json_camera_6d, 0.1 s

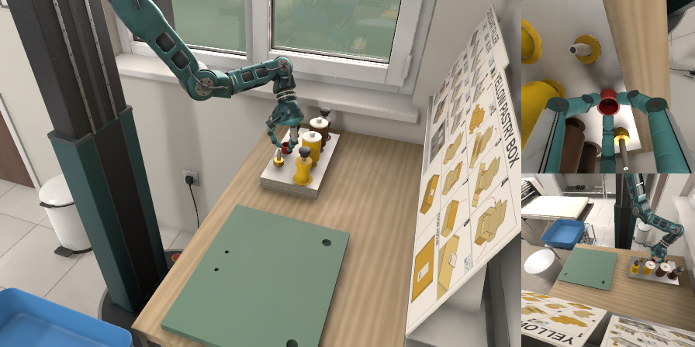R 85 -95 1326, 1 79 61, -37 -57 73, 29, tips 0 -21 151, 20 11 151, -21 12 151. Base. Camera 810, -1 -79 -61
{"arm": {"position": [0.085, -0.095, 1.326], "rotation": [-0.930, 0.232, -0.287, -0.368, -0.569, 0.735], "gripper": 0.029, "thumb": [0.000, -0.021, 0.151], "index": [0.020, 0.011, 0.151], "middle": [-0.021, 0.012, 0.151]}, "base": [0.000, 0.000, 0.000]}

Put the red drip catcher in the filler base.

{"arm": {"position": [0.086, -0.092, 1.328], "rotation": [-0.930, 0.230, -0.288, -0.368, -0.569, 0.735], "gripper": 0.014, "thumb": [0.000, 0.002, 0.138], "index": [-0.011, -0.005, 0.131], "middle": [0.010, -0.004, 0.132]}, "base": [0.000, 0.000, 0.000]}
